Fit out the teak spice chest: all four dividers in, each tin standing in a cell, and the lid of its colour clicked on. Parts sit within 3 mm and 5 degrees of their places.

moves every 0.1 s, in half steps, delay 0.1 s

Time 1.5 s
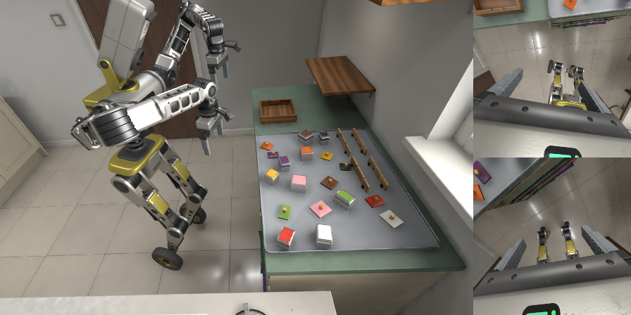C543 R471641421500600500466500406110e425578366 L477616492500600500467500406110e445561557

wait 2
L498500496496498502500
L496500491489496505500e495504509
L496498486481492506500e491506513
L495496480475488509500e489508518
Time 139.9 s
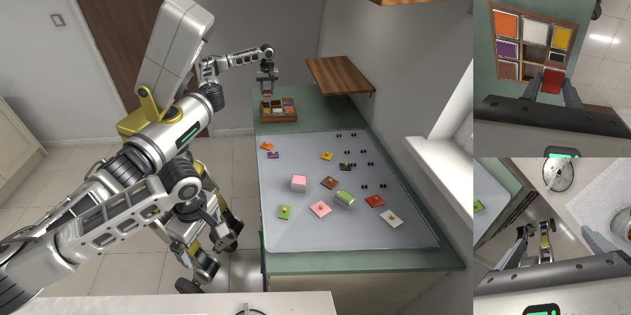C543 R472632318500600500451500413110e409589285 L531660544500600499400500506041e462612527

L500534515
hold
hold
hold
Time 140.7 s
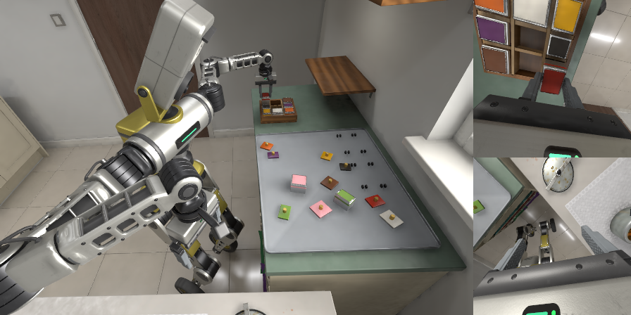C543 R472632318500600500451500413110e409589285 L530669552500600500400500504041e463614527

L500512500e500506500
hold
hold
hold
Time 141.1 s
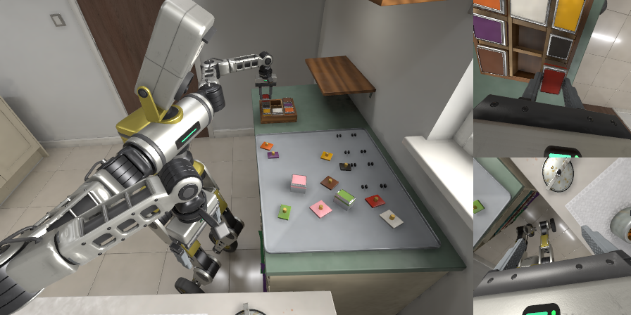C543 R472632318500600500451500413110e409590285 L530672552500600500400500504041e463616527

L500512500
L500524500
L500530500
L500528500
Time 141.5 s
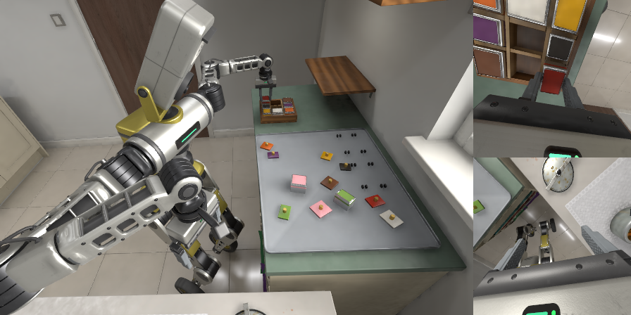C543 R472632318500600500451500413110e409590285 L530675552500600500400500504041e463616527

L500520500
L500512500
L500506500
hold
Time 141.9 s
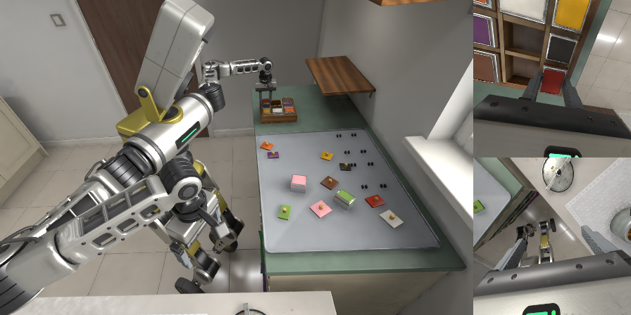C543 R472632318500600500451500413110e409590285 L530679552500600500400500504041e463617527

hold
L500502500500500500515
L500502500500500500505
hold
hold
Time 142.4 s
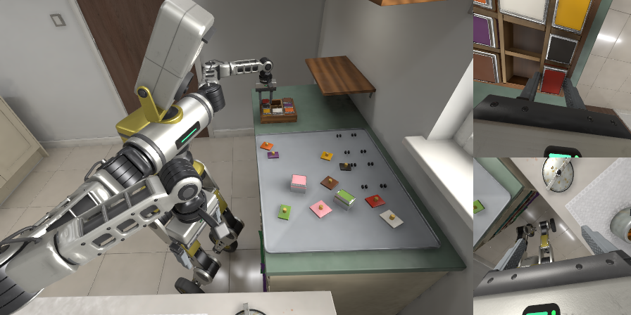C543 R472632318500600500451500413110e409590285 L530679552500600500400500504046e463617527

L500486500
L499458498500498500500
L500448485500496500503
L502466466500492500503
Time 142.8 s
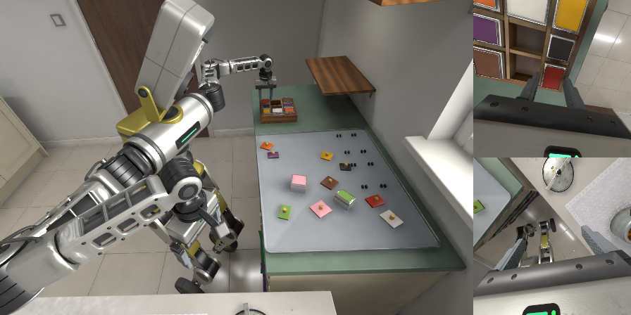C543 R472632318500600500451500413110e409590285 L530675552500600500400500503046e463616527

L508486439500484500500
L512496409500476500500e493506499
L513500382500470500506e497508499
L514502366500466500500e509506500
